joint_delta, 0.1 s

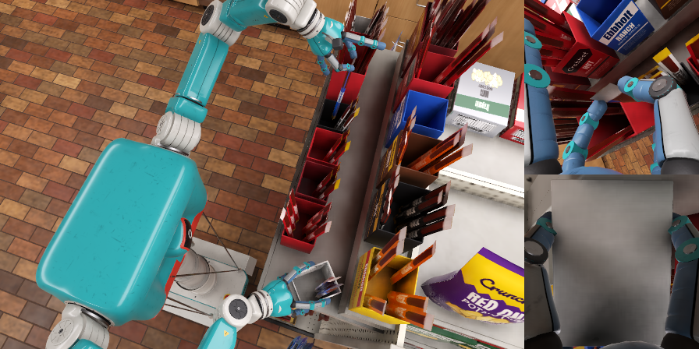R joints 117 50 -103 122 38 -40 52, 482 0 65, 67 55 -50, -17 77 61, 111, tips 0 -63 125, 62 0 125, 0 61 125, -62 0 125. L joints 137 105 -91 98 -84 86 -67, 422 495 315, 76 9 -64, 6 -100 -6, 20, tips 0 17 123, 84 0 118, 0 -16 123, -78 0 121. Torso joints 668. Camera 413 -115 974, -13 37 -92, 95 32 -1

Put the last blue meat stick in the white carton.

R502499499499502500498484t502507502i481500502m506483502r515501502 L583443466395533546449486t500478487i501500499m500530479r502500501
